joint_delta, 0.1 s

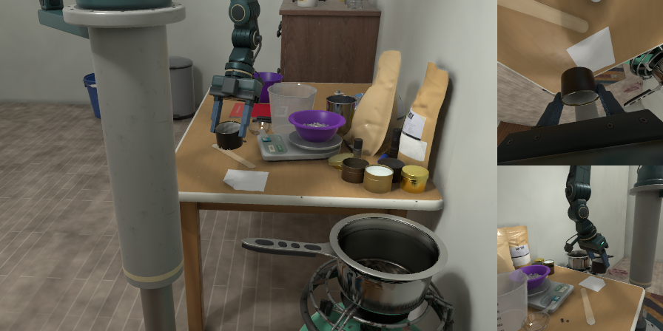R joints -23 76 102 2 30 -3, 281 112 617, -42 -20 -89, 43 -90 0, 61. Camera -326 -654 986, 60 68 -43, 75 -66 0

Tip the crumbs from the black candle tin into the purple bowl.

R547442520501440480494
